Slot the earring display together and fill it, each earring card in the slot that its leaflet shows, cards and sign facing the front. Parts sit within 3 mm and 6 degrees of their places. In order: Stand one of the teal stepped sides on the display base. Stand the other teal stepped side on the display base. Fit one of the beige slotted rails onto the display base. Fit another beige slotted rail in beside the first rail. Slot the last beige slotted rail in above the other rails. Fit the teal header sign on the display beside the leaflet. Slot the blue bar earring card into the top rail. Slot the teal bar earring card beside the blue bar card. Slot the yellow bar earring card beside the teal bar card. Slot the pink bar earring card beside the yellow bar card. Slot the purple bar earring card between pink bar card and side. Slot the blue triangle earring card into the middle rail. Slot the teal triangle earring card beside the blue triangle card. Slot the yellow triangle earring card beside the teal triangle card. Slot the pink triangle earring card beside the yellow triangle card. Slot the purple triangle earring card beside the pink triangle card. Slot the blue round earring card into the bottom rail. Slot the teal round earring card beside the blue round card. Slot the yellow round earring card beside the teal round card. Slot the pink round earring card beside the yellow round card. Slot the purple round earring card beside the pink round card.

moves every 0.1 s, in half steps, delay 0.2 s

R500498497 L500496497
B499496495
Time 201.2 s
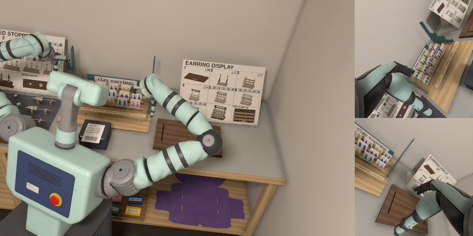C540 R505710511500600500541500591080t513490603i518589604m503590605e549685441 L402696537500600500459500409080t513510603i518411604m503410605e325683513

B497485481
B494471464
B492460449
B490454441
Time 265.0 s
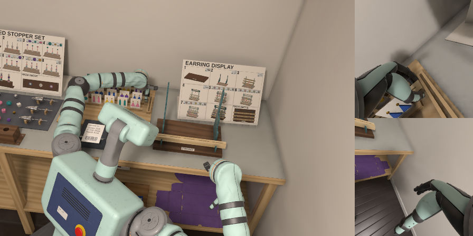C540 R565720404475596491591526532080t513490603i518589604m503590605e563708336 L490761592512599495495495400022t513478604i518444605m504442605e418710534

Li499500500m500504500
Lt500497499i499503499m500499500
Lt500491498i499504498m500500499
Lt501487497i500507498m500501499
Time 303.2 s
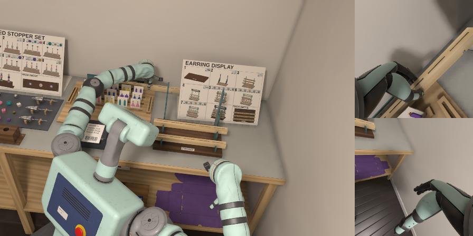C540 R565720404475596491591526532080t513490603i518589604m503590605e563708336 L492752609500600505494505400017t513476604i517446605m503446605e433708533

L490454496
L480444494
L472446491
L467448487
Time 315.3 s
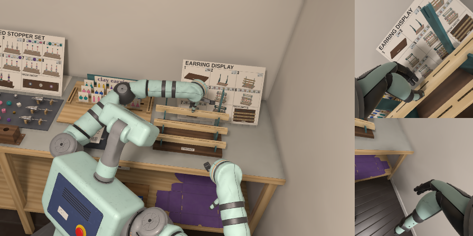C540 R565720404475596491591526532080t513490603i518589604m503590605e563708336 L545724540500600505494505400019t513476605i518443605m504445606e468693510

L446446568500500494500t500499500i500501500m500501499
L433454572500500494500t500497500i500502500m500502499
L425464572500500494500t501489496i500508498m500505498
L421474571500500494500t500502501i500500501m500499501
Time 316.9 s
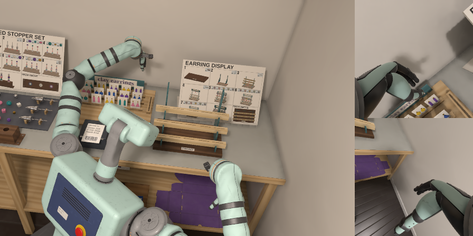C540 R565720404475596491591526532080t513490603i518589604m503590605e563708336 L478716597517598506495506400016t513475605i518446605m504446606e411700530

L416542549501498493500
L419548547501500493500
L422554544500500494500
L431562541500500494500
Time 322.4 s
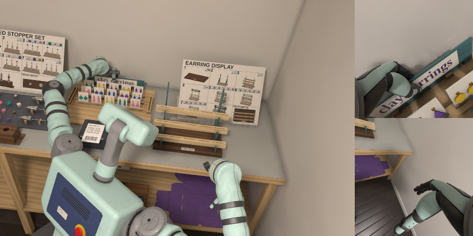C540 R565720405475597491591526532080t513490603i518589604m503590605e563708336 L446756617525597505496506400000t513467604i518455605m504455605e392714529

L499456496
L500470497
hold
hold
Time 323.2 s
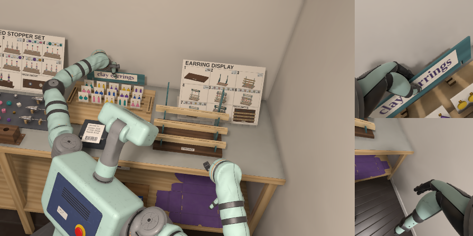C540 R565720405475596491591526532080t513490603i518589604m503590605e563708336 L447746616525597505496506400000t513467604i518455605m504455605e393712529

L544428448
L557428444503500500500
L562432444504500501500
L567436442503502500500e530476504
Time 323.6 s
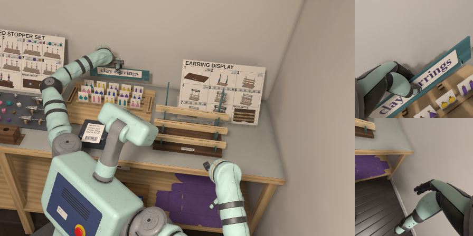C540 R565720404475597491591526532080t513490603i518589604m503590605e563708336 L457730605525597508497509400000t513467604i518455605m504455605e392708527

L569440442503502500500
L574444444503502500500
L575448445503500500500
L575450445503500500500
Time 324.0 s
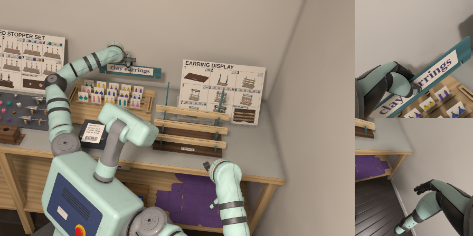C540 R565720404475597491591526532080t513490603i518589604m503590605e563708336 L471719594525596510496511401000t513467604i518455605m504455605e399703528

L578452445503502500500
L579454446504502499500
L579456446e568472497
L581460445503500500500e574468492
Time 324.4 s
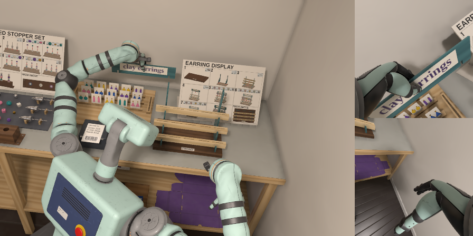C540 R565720404475597491591526532080t513490603i518589604m503590605e563708336 L489709583525596512495514401000t513467604i518455605m504455605e411698529

L581460445506502500500
L582462446506502500500
L582466446
L582468446504500499500
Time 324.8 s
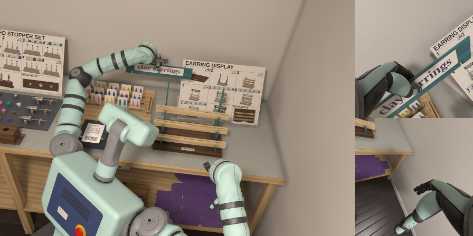C540 R565720404475597491591526532080t513490603i518589604m503590605e563708336 L510700570524596515494517402000t513467604i518455605m504455605e427691527

L585468446506502500500
L585472446506502500500
L584476448
L578482451504500499500
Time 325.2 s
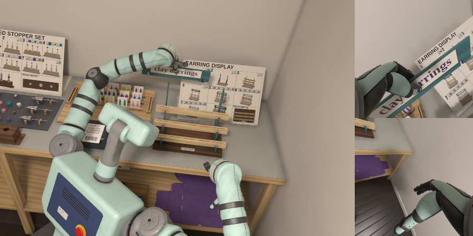C540 R565720404475597491591526532080t513490603i518589604m503590605e563708336 L527695560524596518494520402000t513467604i518455605m504455605e446687519

L571486455
L555494462
L540502472
L520502486
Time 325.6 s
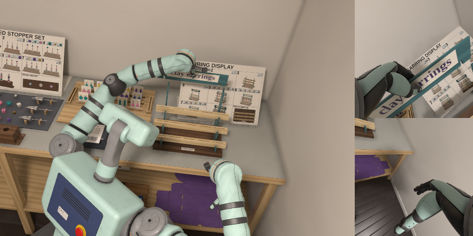C540 R566720404475596491591526532080t513490603i518589604m503590605e563708336 L543692550524595519494521402000t513467604i518455605m504455605e463686509

hold
hold
hold
hold
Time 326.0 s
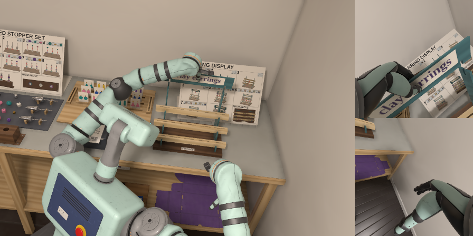C540 R565720404475596491591526532080t513490603i518589604m503590605e563708336 L547693548524595519494521402000t513467604i518455605m504455605e465686507

hold
L493498499
L492498500
hold
hold
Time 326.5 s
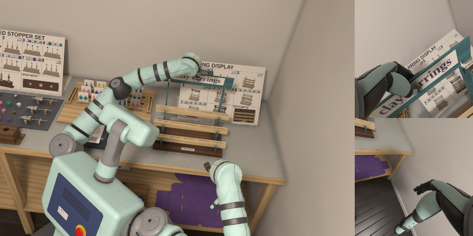C540 R565720404475596491591526532080t513490603i518589604m503590605e563708336 L546693548524595519494521403000t513467604i518455605m504455605e465686507

hold
L496502499
L496506499
L494506500501502499500
L494504500
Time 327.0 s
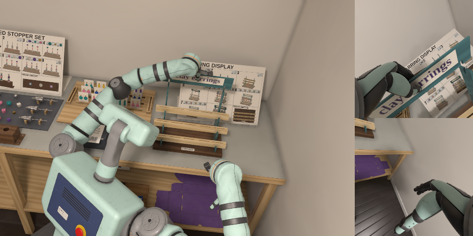C540 R565720404475596491591526532080t513490603i518589604m503590605e563708336 L546694548525595519494522403000t513467604i518455605m504455605e464687508

hold
L496498499
L497498497
L496500499
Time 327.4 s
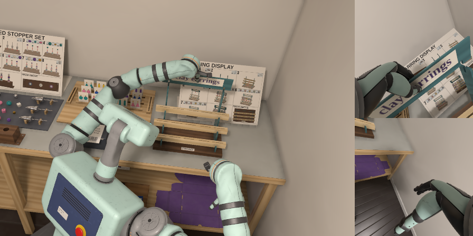C540 R565720404475596491591526532080t513490603i518589604m503590605e563708336 L546695549525595520493522403000t513467604i518455605m504455605e463687509

hold
L496500499e504498496
L496502499
L496502499
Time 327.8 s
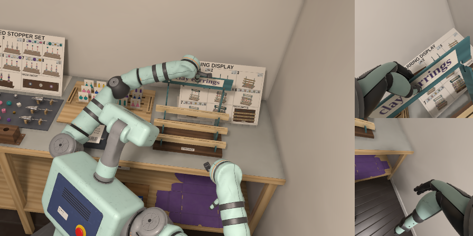C540 R565720404475596491591526532080t513490603i518589604m503590605e563708336 L546696549525595520493522403000t513467604i518455605m504455605e463687509

hold
hold
hold
L496504499
L494512497
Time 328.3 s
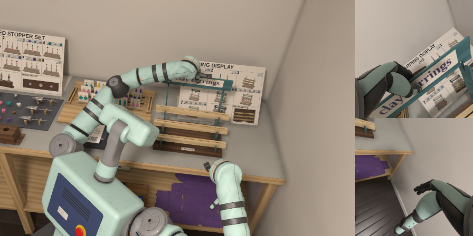C540 R565720404475596491591526532080t513490603i518589604m503590605e563708336 L546696549525595520493522403000t513467604i518455605m504455605e463687509

L496510499
L496506499
L496502496
L494500494
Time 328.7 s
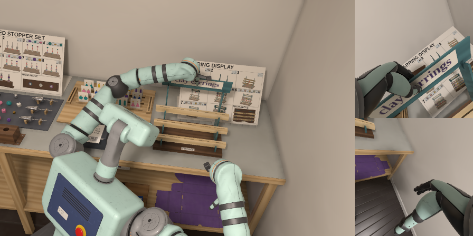C540 R565720404475596491591526532080t513490603i518589604m503590605e563708336 L546699548525595520493522403000t513467604i518455605m504455605e462687511

L494498494
L497498494
L497498494
L496498496499500501500
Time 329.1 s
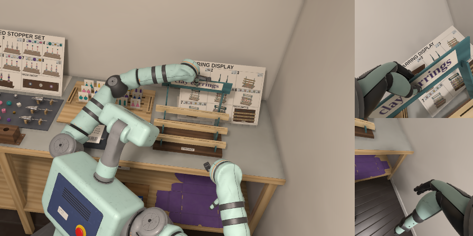C540 R565720404475596491591526532080t513490603i518589604m503590605e563708336 L546700547525595520493522403000t513467604i518455605m504455605e461687511

L494498500493500501500
L496498501489500500500
L496498504486500500500
L497500506484500501500
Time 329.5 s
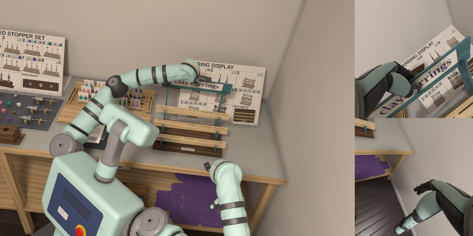C540 R565720404475596491591526532080t513490603i518589604m503590605e563708336 L546700547524596516493519402000t513467604i518455605m504455605e462688511

L499504504489500500500
L496508504494500500500
L494510503497500500500
L494510500
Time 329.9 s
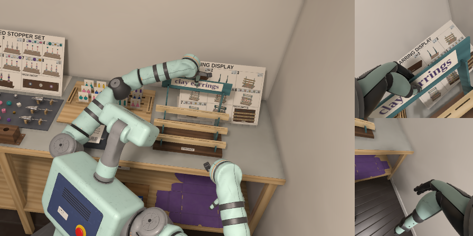C540 R566720404475596491591526532080t513490603i518589604m503590605e563708336 L546701548524597507493509401000t513467604i518455605m504455605e464689510

L494508500
L497506500
L497504500
hold
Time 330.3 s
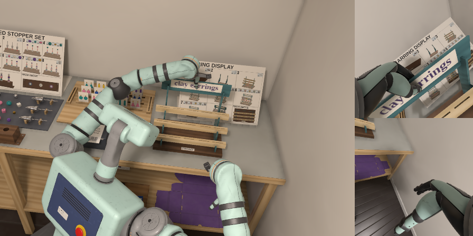C540 R565720404475596491591526532080t513490603i518589604m503590605e563708336 L546704548524597506493508401000t513467604i518455605m504455605e464690511

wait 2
Lt501493498i500504499m500503499
Lt500499500i500501500m500501500
Lt500501500i500499500m500499500
Lt500501500i500498500m500498500
Lt500502500i500497500m500497500
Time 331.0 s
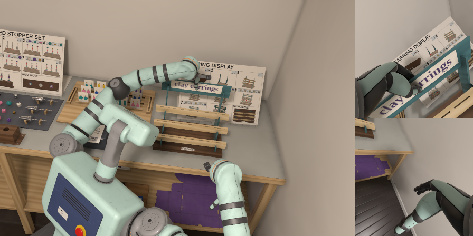C540 R565720404475596491591526532080t513490603i518589604m503590605e563708336 L546704548524597506493508401001t513469605i519454606m503455606e463690511

Li500497500m500497500
Lt500507500i500494500m500493500
Lt500505500i499494500
hold
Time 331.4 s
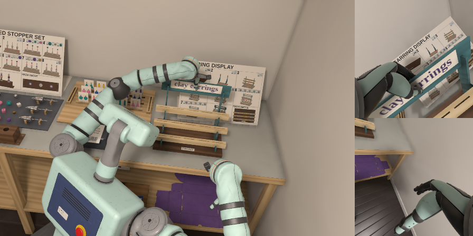C540 R565720404475596491591526532080t513490603i518589604m503590605e563708336 L546704548524597506493508401008t513472605i519450605m503450606e463690511

hold
hold
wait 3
L494476497499498499500t500499500i500501500m500501500
L494454497
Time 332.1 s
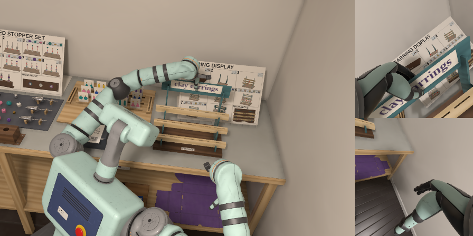C540 R565720404475596491591526532080t513490603i518589604m503590605e563708336 L546704548524597506493508401016t513475605i518446606m503446606e463690511

L493444499499496499500
L489442500499496499500i500501500
L466452514500498497500
L439466530500498494500
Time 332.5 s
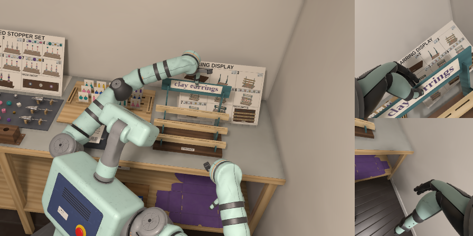C540 R565720404475596491591526532080t513490603i518589604m503590605e563708336 L546695548524597505495507400014t513474605i518447606m503447606e468686504

L415486545500498492500
L407506551500500492500e395504570
L405518549500500489500
L407526548500500489500
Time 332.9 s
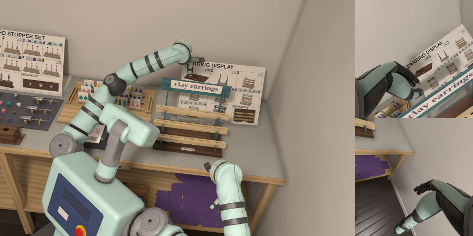C540 R565720405475596491591526532080t513490603i518589604m503590605e563708336 L530690557530595506496508400014t513474605i518448605m503447606e450685516

L408532546499500490500
L409536548497500489500
L409538548499500487500
L409538545500500489500
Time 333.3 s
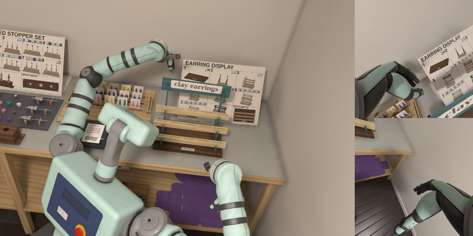C540 R565720404475596491591526532080t513490603i518589604m503590605e563708336 L512696566537593507497508400014t513474605i518448605m503447606e426691527

L411540544499500490500
L412542542499500490500
L414546541500500489500
L414548538499500487500
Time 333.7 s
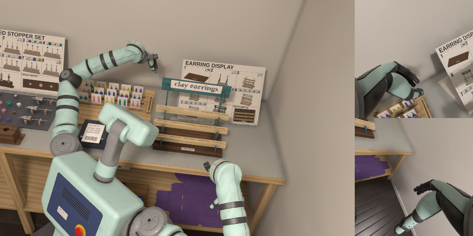C540 R565720404475596491591526532080t513490603i518589604m503590605e563708336 L493706577545589507498509400014t513474605i518448605m503447606e404700529

L414548538499500487500
L414548535500500489500
L414552532500500489500
L414554530500500489500
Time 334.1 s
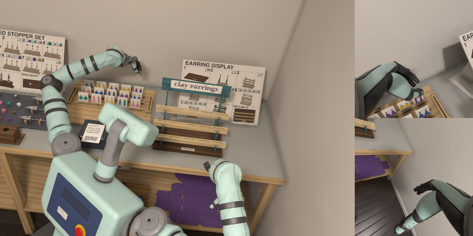C540 R565720404475596491591526532080t513490603i518589604m503590605e563708336 L472718586554584507499509400014t513474605i518448606m503447606e386706523

L415558525500500489500
L417560518500500489500
L421562508500500489500
L425564498500500492500
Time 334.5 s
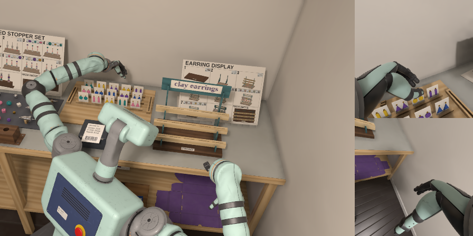C540 R565720404475596491591526532080t513490603i518589604m503590605e563708336 L456730592561579507500509400014t513474605i518448605m503447606e373708514

L443554489e472504472
L463538483
L483518486
hold
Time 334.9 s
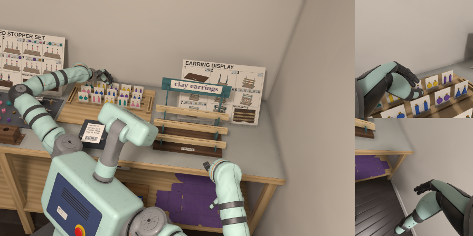C540 R565720404475596491591526532080t513490603i518589604m503590605e563708336 L441744591565576508500510400014t513474605i518448605m503447606e365708506

L500498497
hold
L500498497
L501508501499500499500
L503520503
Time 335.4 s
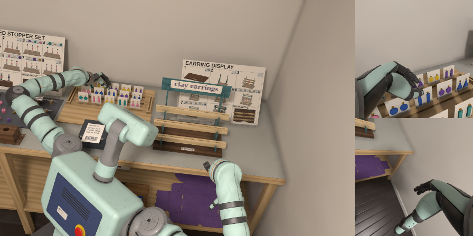C540 R565720405475596491591526532080t513490603i518589604m503590605e563708336 L441745590564576507500509400014t513474605i518448606m503447606e365708506

L501526499
L501522496
L499512496
hold
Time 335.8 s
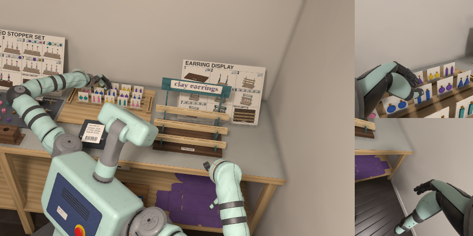C540 R565720405475596491591526532080t513490603i518589604m503590605e563708336 L441750590565576507500509400014t513474605i518448606m503447606e366708507

hold
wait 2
L501496499
L503496497
hold
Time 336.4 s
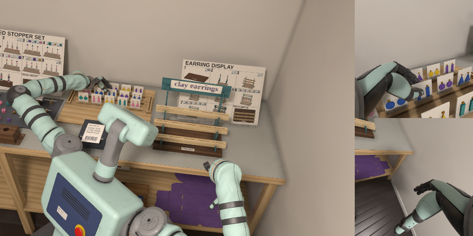C540 R565720404475597491591526532080t513490603i518589604m503590605e563708336 L441751590565576507500509400014t513474605i518448606m503447606e366708507

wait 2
Lt500494500i500506500m500506500
hold
Lt500494500i500506500m500506500
Lt500494500i500506500m500506500
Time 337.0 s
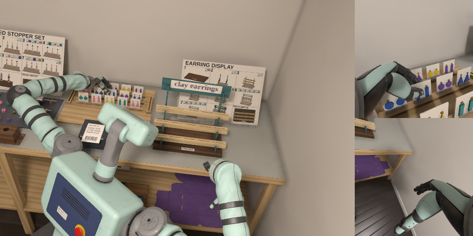C540 R565720404475597491591526532080t513490603i518589604m503590605e563708336 L441751590565576507500509400008t513471605i518450606m503450606e366708507

L500490497
L500480497t500494498i500505498m500503499
L499468499t500490496i499507497m500502498
L499458499t501488495i499507497m500503498
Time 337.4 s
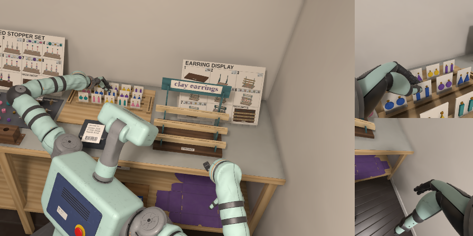C540 R565720405475597491591526532080t513490603i518589604m503590605e563708336 L442750590565576507500509400000t513467605i518456606m503456606e366708507

L499456499m500503498
L499460499t501488496i500508497m500505498
L500472497t501489496
L500486497i499508497
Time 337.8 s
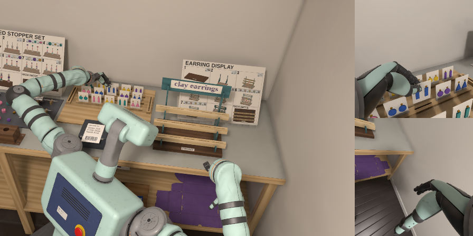C540 R565720404475597491591526532080t513490603i518589604m503590605e563708336 L441742590565576507500509400000t513465604i517456606m503456605e365708506

hold
L499496499
hold
L503486489
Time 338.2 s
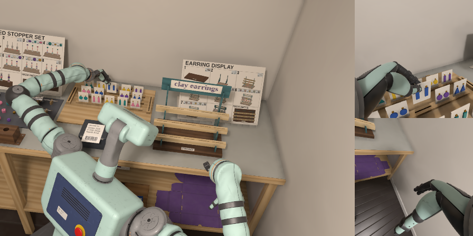C540 R565720404475596491591526532080t513490603i518589604m503590605e563708336 L442740590565576507500509400000t513466605i517456606m503456605e365708506

L510472470
L521456451
L537444432504500499500
L550442425508502497500e494502492
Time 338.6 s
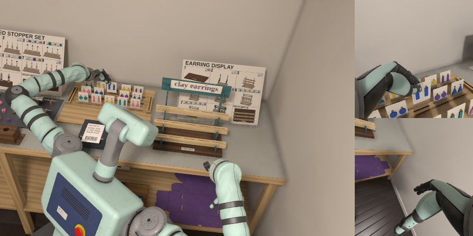C540 R565720405475597491591526532080t513490603i518589604m503590605e563708336 L443736586565576507500509400000t513466605i517456606m503456605e364707504

L561446425510502496500
L568452429508502494500
L572456431508502494500
L577460432510502496500
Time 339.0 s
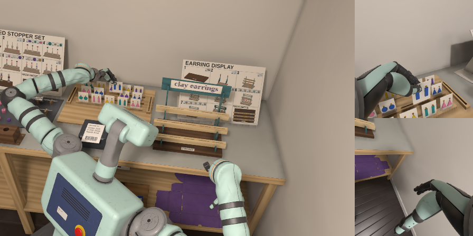C540 R565720404475597491591526532080t513490603i518589604m503590605e563708336 L455725570566574512501515401000t513466605i517456606m503456605e364706503

L579464435510502496500
L582468438508504494500
L586470439510504493500
L588474441511502494500e583500567
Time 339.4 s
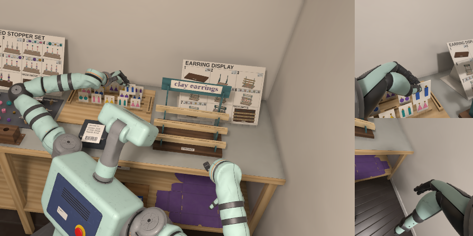C540 R565720404475597491591526532080t513490603i518589604m503590605e563708336 L473717556569571516500522403000t513466605i517456606m503456605e372706513

L588476444510502496500e596494562
L591478446510502496500e606492555
L592482448510502496500
L593482449511502494500
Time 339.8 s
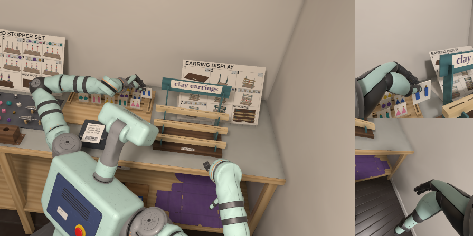C540 R565720404475596491591526532080t513490603i518589604m503590605e563708336 L493711544571567520499530405000t513466605i517456606m503457605e392705526

L595484454511500494500
L596488455508500494500
L596490458508502494500e619494500
L596492461511502494500e610496492
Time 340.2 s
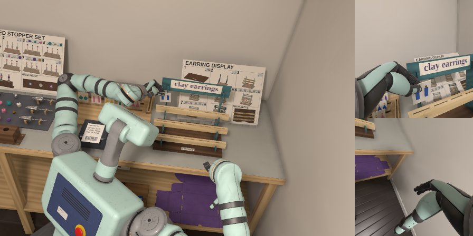C540 R565720404475597491591526532080t513490603i518589604m503590605e563708336 L514708534573563525500537407000t513466605i517456606m503457605e419703532

L596494463511502494500e608506486
L599498469511502494500e603508479
L600502473511502494500
L600508482511502494500
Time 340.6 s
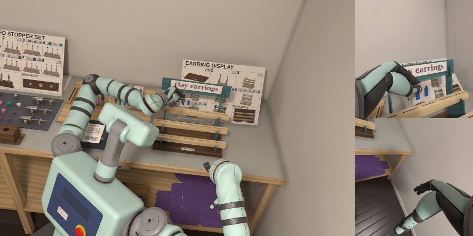C540 R565720404475597491591526532080t513490603i518589604m503590605e563708336 L537707526576559529500544410000t513466605i517456606m503457605e443703529

L600512490510502493500
L595520504508502494500e572522465
L585526520e558522468
L562526528503502497500e542524477
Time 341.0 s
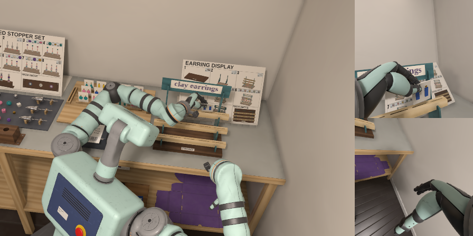C540 R566720404475597491591526532080t513490603i518589604m503590605e563708336 L560709522578554533501551414000t513466605i517456606m503457605e462707521

L537526531e525522489
L516516527
L501504516
L496498504
